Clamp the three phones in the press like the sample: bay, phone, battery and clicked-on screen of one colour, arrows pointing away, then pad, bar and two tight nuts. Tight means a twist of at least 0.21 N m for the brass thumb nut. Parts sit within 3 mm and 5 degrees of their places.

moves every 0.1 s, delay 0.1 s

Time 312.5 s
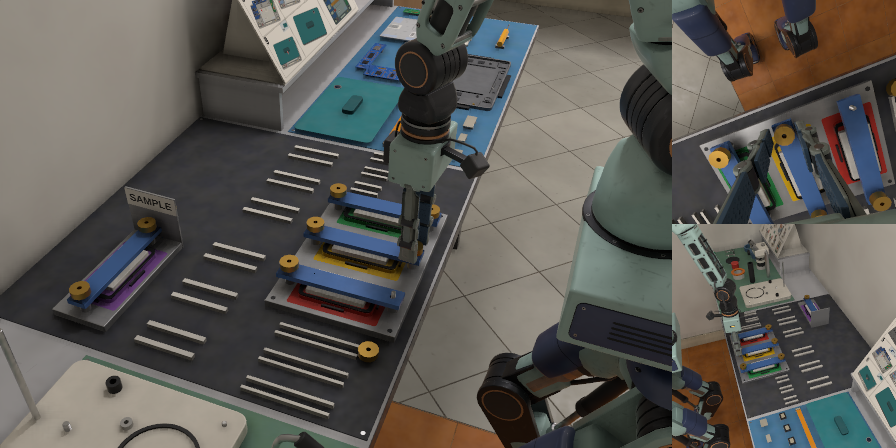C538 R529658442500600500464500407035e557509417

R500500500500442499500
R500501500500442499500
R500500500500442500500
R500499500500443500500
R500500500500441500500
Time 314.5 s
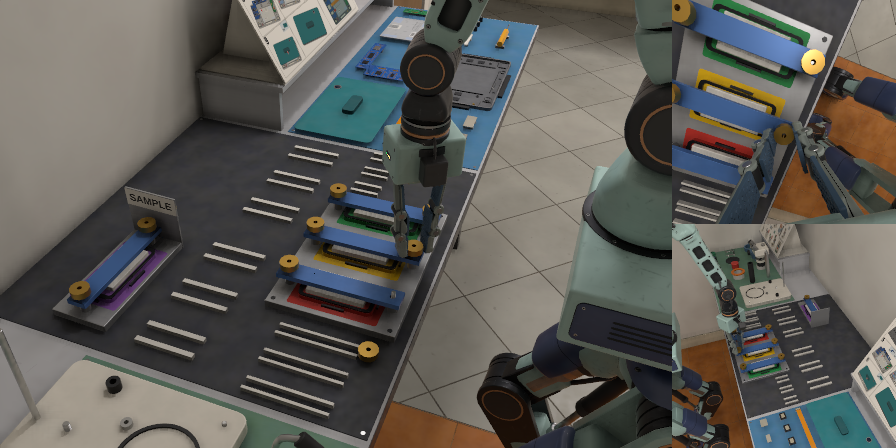C538 R529658443500600500599500514026e563508431

R501500500500557500490
R501500500500558500500
R501500500500558500500
R501500500500558500500
R501500500500557500500
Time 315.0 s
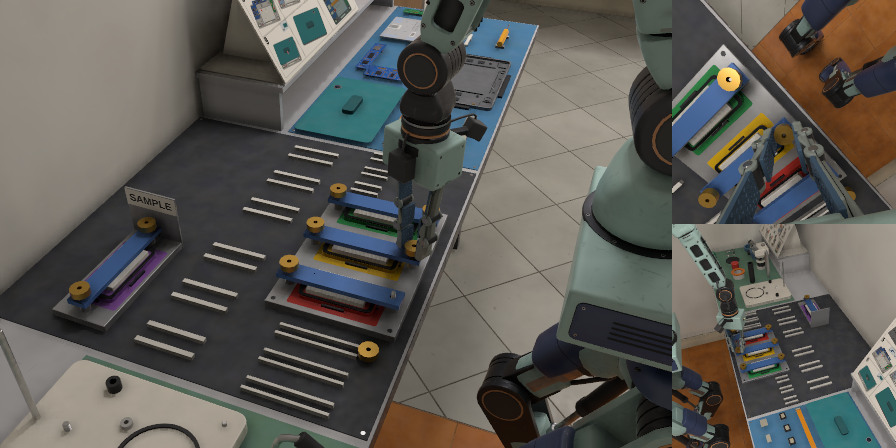C538 R529658443500600500549500413025e560508424

R501500500500558500500e492501484
R501500500500558500500
R501500500500559500500
R501500500500559500500
R501500500500559500500
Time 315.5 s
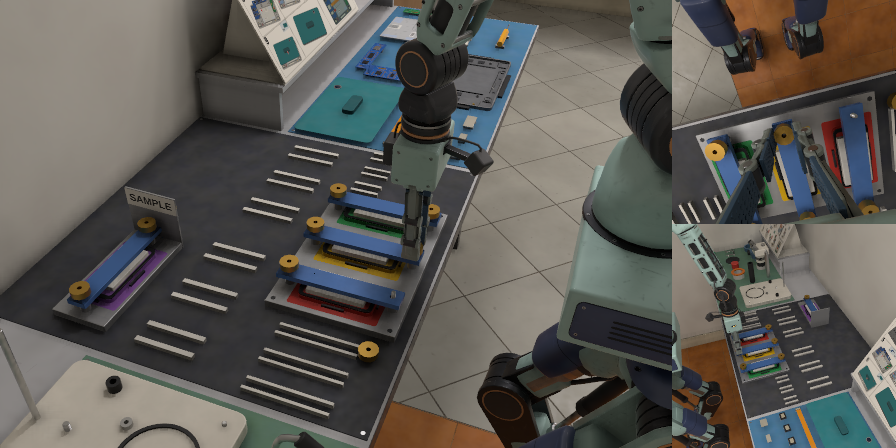C538 R529658442500600500445500416025e556509416

R501500500500558500500
R501500500500558500500
R501500500500558500500
R501500500500558500500
R501500500501559500500e492507478
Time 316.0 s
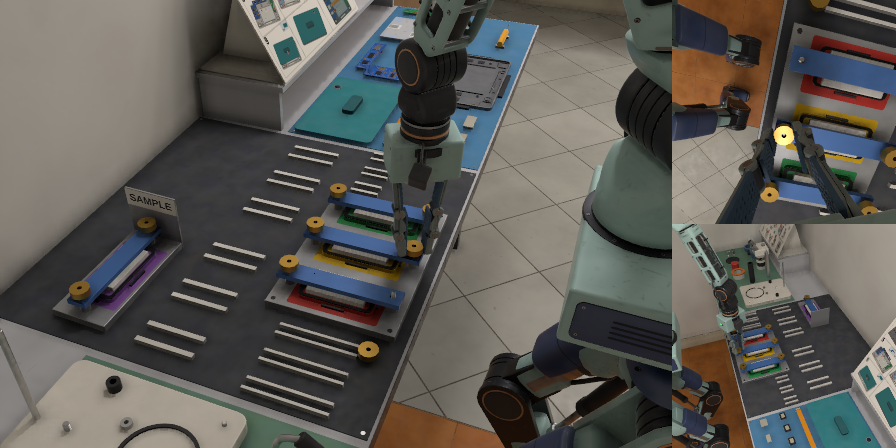C538 R529658442501600500400501500025e553511409

R501500500501558500500
R501500500501558500500
R501500500501558501500e490510476
R501500500501557501500
R501500500501559500500
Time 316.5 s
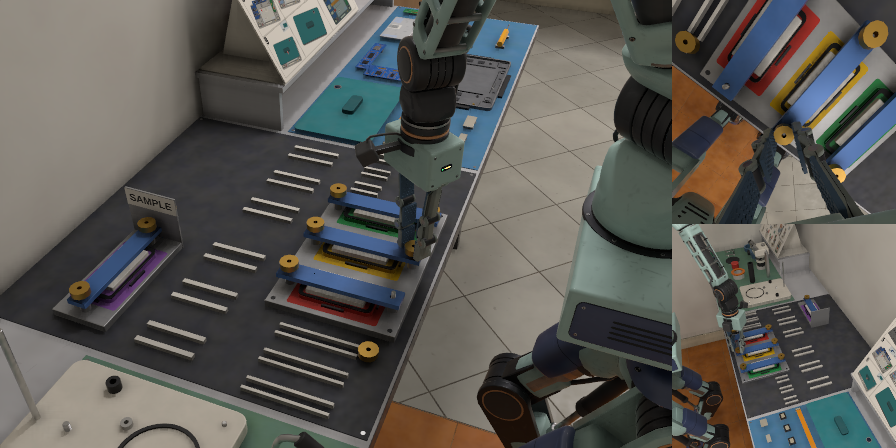C538 R529658442500600500453500588025e549515398

R501500500501559500500
R501501500501555500500
R500501500500535500490
R500501500500514500500
hold
